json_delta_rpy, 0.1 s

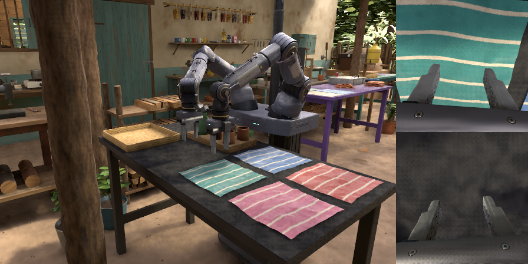R 594 38 107, 0 0 -100, 100 -1 0, 54. L 595 239 107, 0 0 -100, -100 0 0, 56. Base. Camera 1319 1040 480, -59 -76 -27, -79 61 -1

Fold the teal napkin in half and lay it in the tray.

{"base": {"forward": 0.4, "left": 3.2, "turn_left": 0.0}}
